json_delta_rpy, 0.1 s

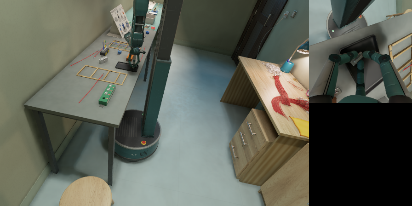R 79 -191 824, -2 47 -88, 85 48 23, 18, tips 0 -17 153, 14 8 153, -16 9 153. Base. Camera 110 1286 1620, -15 -77 -62, -98 6 16

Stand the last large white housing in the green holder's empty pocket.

{"arm": {"grip": 0.10, "index": {"index_x": -2.1, "index_y": -1.2, "index_z": -0.9}}}
